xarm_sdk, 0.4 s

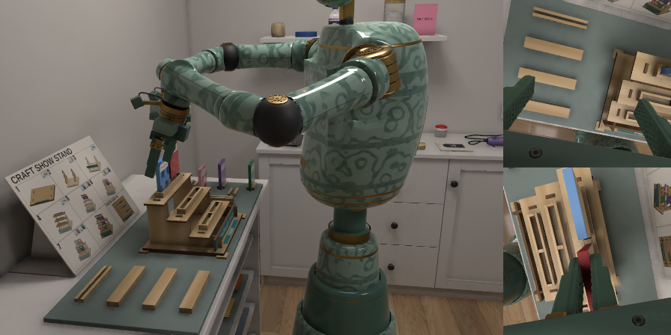R 525 -67 273, 9 30 -95, 96 -28 0, 10. L 531 186 299, 32 -9 -94, -26 -97 0, 108. Base. Camera 418 1273 636, -9 -95 -31, -99 10 -2
right.set_servo_cartesian([524.9, -67.2, 273.0, 180.0, -18.2, 74.0])
right.set_gripper_position(76)
left.set_servo_cartesian([531.4, 186.1, 298.7, 180.0, -19.4, -15.1])
left.set_gripper_position(832)
base.move(0.0, 0.0, 0.0)

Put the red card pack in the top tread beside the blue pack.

right.set_servo_cartesian([523.4, -67.8, 265.8, 179.9, -18.2, 74.0])
right.set_gripper_position(0)
left.set_servo_cartesian([531.3, 186.0, 298.7, 180.0, -19.3, -15.1])
